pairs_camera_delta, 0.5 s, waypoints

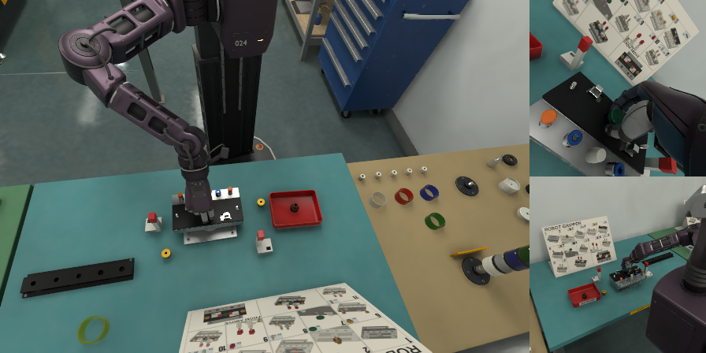R -155 92 704, -11 52 85, 23 84 -48, 19, tips 13 23 104, 20 55 105, 5 54 105, -8 36 47, -18 35 43. Base. Camera 749, 10 -51 -85

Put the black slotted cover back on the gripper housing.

position x=+0 y=+0 z=+0 grip=+17 thumb thumb_x=+0 thumb_y=-9 thumb_z=+0 index index_x=+0 index_y=+9 index_z=+0 middle middle_x=+0 middle_y=+10 middle_z=+0 ring ring_x=+0 ring_y=-2 ring_z=+3 little little_x=+0 little_y=-1 little_z=+5 | base forward=+0 left=+0 turn_left=+0.0
